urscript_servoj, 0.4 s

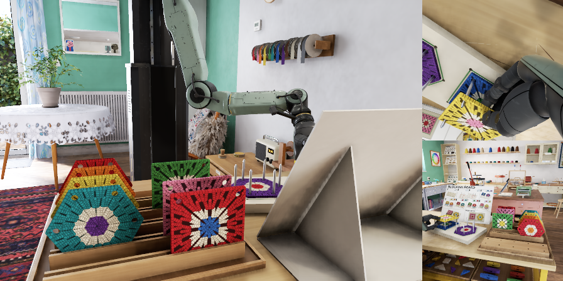R joints -42 9 85 -42 -75 -106, 598 201 79, 90 -43 -12, -8 12 -99, 1, tips 19 45 148, 31 65 151, 8 67 149, -13 51 67. Torso joints 701. Camera 1164 -453 304, -85 48 -20, 49 87 2
servoj([-0.7393, 0.1646, 1.4872, -0.7371, -1.3110, -1.8475])
rq_move(252)
set_thumb([0.019, 0.045, 0.148])
set_index([0.031, 0.065, 0.151])
set_middle([0.008, 0.067, 0.149])
set_ring([-0.013, 0.051, 0.067])
set_torso([0.701])

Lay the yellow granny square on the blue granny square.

servoj([-0.6559, 0.2102, 1.5376, -0.4909, -1.4308, -2.0070])
rq_move(245)
set_thumb([0.019, 0.043, 0.148])
set_index([0.031, 0.066, 0.151])
set_middle([0.008, 0.068, 0.149])
set_ring([-0.013, 0.050, 0.068])
